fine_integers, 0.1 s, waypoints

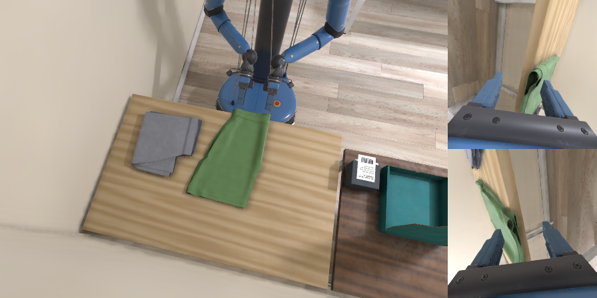R 409 -72 11, 88 -1 -48, -48 0 -88, 70. L 409 70 10, 88 -1 -48, 48 0 88, 70. Base. Camera 1099 23 1280, -32 -9 -94, -22 97 -2
40891,-7238,1103,-15664,15743,-9314,7024,40923,6986,967,15747,15647,9234,6972,0,0,0

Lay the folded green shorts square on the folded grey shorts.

41582,-7470,702,-15713,15934,-9197,6324,41515,7192,583,15892,15794,9078,6372,19,30,-9
